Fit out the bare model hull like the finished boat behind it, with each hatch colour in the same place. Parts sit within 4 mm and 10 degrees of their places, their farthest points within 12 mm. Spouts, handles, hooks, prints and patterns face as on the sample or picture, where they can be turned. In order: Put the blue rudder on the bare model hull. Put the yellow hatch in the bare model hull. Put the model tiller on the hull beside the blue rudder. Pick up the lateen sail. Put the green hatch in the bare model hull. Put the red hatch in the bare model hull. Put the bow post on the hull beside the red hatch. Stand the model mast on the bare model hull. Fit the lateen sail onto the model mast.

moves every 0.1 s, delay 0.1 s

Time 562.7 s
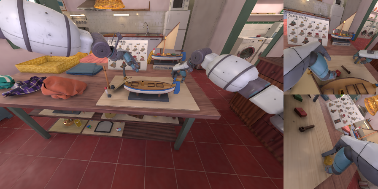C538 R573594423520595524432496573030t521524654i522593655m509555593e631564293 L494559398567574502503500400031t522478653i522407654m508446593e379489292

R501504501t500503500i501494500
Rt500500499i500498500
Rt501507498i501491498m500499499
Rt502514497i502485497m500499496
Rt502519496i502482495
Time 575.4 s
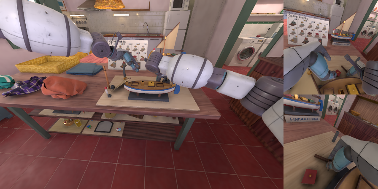C538 R537596401492598520590498544005t521536654i524569656m508554593e609551310 L494559397568574502503500400031t522478653i522407654m508446593e379489293

R502500501t501516495i502488495m500499496
R501494501t502521494i503484494
R501483500500497499500t502516496i502486495m500500496e503488499
R501475499500494500500t502510498i501491497m500500496e506484498
R502469497501491500500t503508498m500500496e513484494
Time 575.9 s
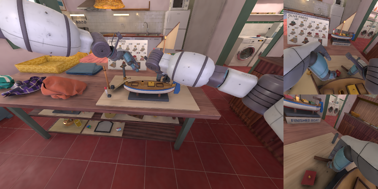C538 R538592401493598520589497546002t520539653i524569655m508554588e610549310 L494559397567574502503500400031t522478653i522407654m508446593e379489292

R502469495500487501500i501492497m500500496e517485491
R504467493500484501500m500500496e521484488
R505467490500482501500t502510498m501500496e526485484
R506470487500481501500m501500496e527488482
R507470486501481501500t503511498i502490497m500501497e528490480
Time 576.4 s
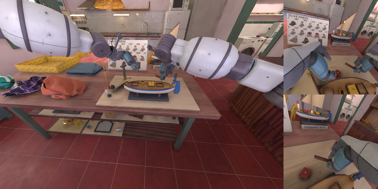C538 R539575397487598518573497568003t520538653i524569655m509554582e619540305 L494559397568574502503500400031t522478653i522407654m508446593e379489292

R507473485500481501500t503513497i502488496e528492479
R508475484500481501500t503511497i502489496m500502499e526493479
R508476482500481502500t502512497i502488496m500501499e527495477
R509477479500482502500t502514496i502486495e525496477
R510480477500482501500t503516496i503485495e526497475
